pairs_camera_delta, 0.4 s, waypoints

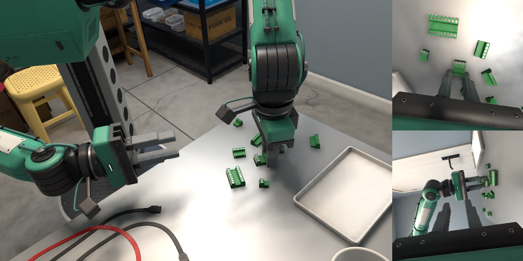R -46 26 536, 98 -21 5, 12 75 65, 29. L 152 54 624, 12 75 65, -12 -64 76, 20. Camera 473, -12 -76 -64

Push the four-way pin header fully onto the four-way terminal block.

R: position x=+0 y=+0 z=+0 rotation rx=-0.3 ry=-0.4 rz=+0.0 | L: position x=+0 y=+0 z=-1 grip=+20
